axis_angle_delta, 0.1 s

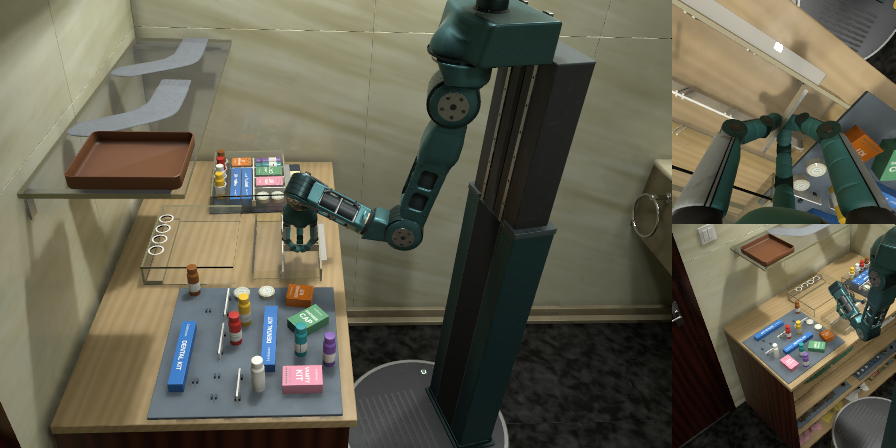R 354 -209 68, -1 -3 -100, 20 98 -3, 1, tips 0 -11 152, 6 4 151, -6 4 151. Base. Camera 626 1016 1014, -24 -79 -57, -96 26 4

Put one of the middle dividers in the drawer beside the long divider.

position: 0.2 0.0 -0.5; rotation: -0.99 0.12 -0.11 2.5; gripper: 0.4; thumb: 0.0 1.7 -0.9; index: -1.7 -1.0 -1.2; middle: 1.8 -1.0 -1.3
base: 0.0 0.0 0.0
